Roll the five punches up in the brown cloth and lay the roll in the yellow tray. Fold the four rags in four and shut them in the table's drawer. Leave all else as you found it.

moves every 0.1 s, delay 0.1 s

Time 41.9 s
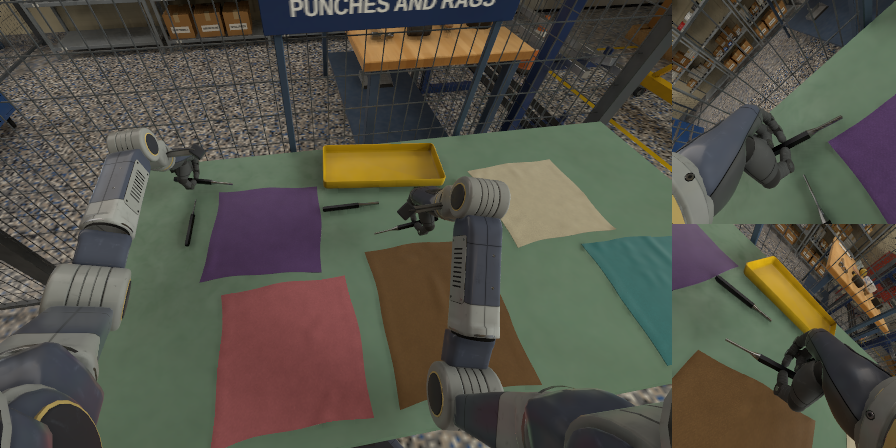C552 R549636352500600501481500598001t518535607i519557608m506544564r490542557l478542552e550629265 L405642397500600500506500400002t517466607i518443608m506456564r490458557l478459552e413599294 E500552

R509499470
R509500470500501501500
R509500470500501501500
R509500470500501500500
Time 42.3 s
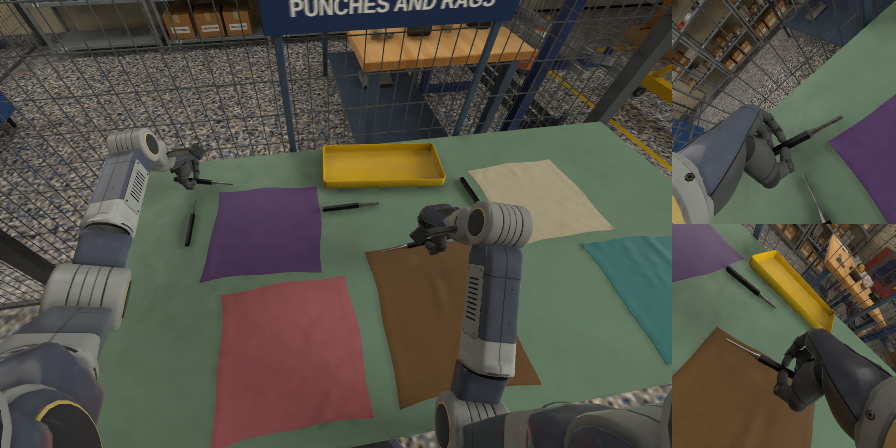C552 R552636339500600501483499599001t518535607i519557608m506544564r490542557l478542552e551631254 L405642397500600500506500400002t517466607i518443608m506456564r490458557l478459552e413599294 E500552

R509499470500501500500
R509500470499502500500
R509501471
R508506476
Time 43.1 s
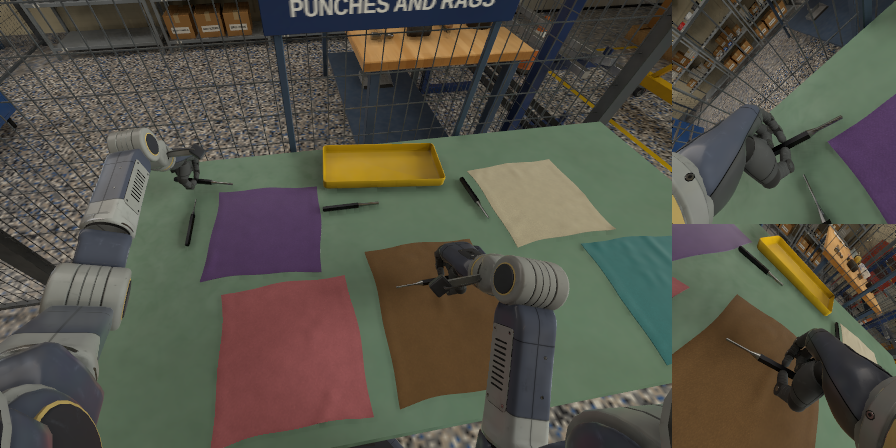C552 R557642324500600500486500599001t518535607i518557608m506544564r490542557l478542552e553631233 L405642397500600500506500400002t517466607i518443608m506456564r490458557l478459552e413599294 E500552

R500503499
hold
hold
R501503499
R501507499
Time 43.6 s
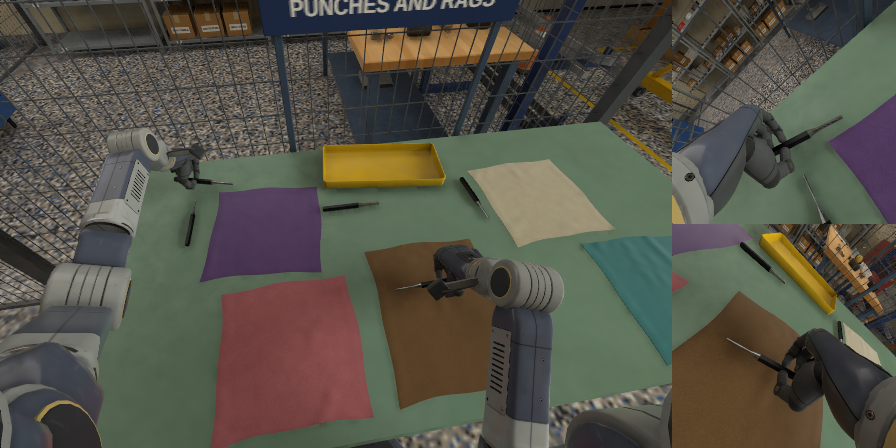C552 R557643324500600500486500599001t518535607i518557608m506544564r490542557l478542552e553631232 L405642397500600500506500400002t517466607i518443608m506456564r490458557l478459552e413599294 E500552

R500509499
R500510499
R501509499
R501508499
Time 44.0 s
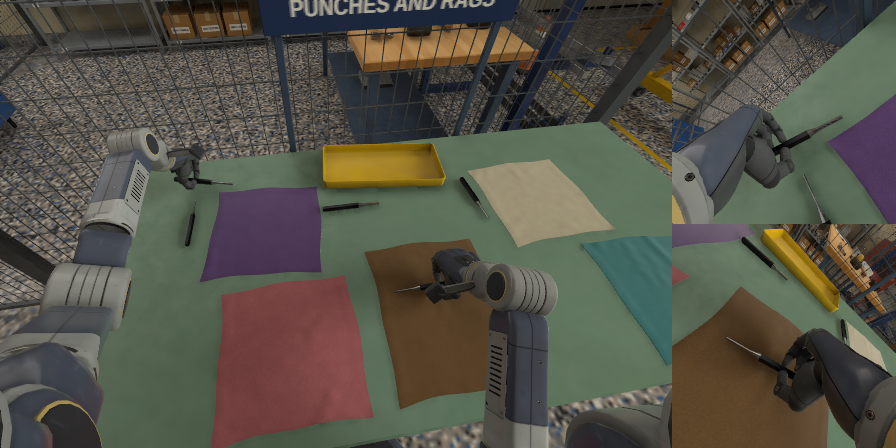C552 R557648324500600500486500599001t518535607i518556608m506544564r490542557l478542552e553631230 L405642397500600500506500400002t517466607i518443608m506456564r490458557l478459552e413599294 E500552

Lt500496498i501505496
hold
hold
hold
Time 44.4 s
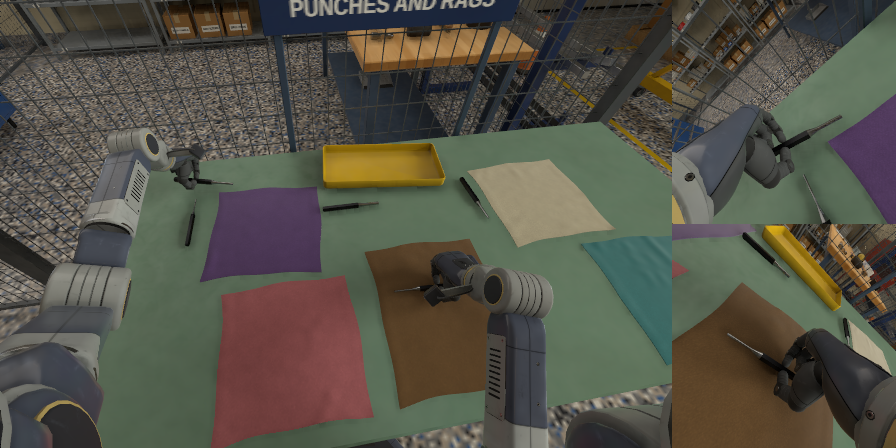C552 R557649324500600500486500599001t518534607i518556608m506544564r490542557l478542552e553631229 L405642397500600500506500400002t517466607i518443608m506456564r490458557l478459552e413599294 E500552

Rt500502499i500498499
Rt501500500i500499500
Rt500498500i500502500
R500501499t500497500i500503500
Rt500496500i500504500
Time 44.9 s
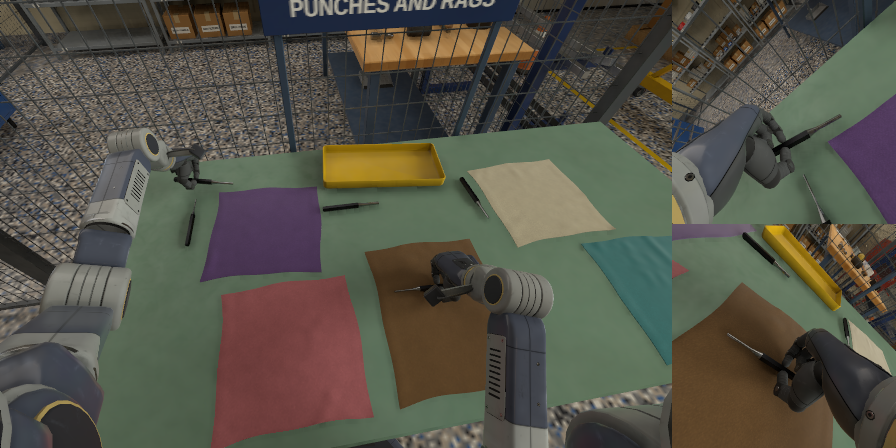C552 R557649324500600500486500599003t518533607i518557608m506544564r490542557l478542552e553631229 L405642397500600500506500400002t517466607i518443608m506456564r490458557l478459552e413599294 E500552

Rt500492501i499509500m500500503r500500502l500500502
Rt500495501m500499506l501498503
R501499499t500497500m500499507r500498506l500499502
Rm500500506r500499504l501498503
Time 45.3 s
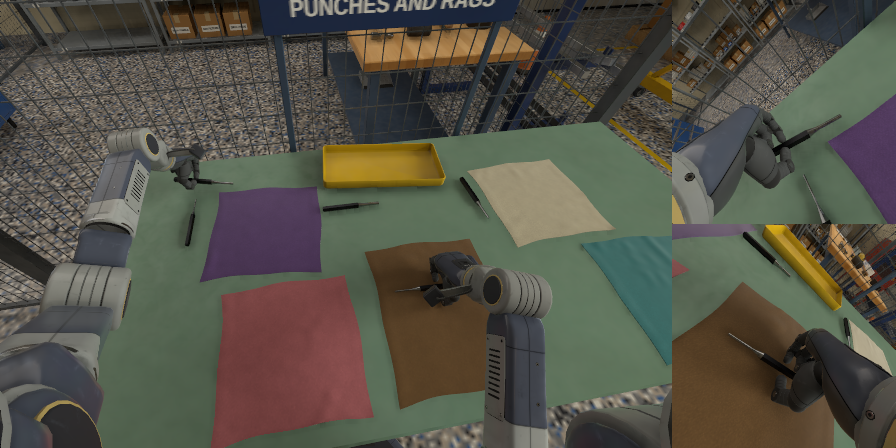C552 R557649324500600500486500599014t518526607i518567608m506543570r490541560l478540555e553630229 L405642397500600500506500400002t517466607i518443608m506456564r490458557l478459552e413599294 E500552

Rm500500504r500501504l501498503
Rr500500502
Rr500500502l500500502
Rm500500501
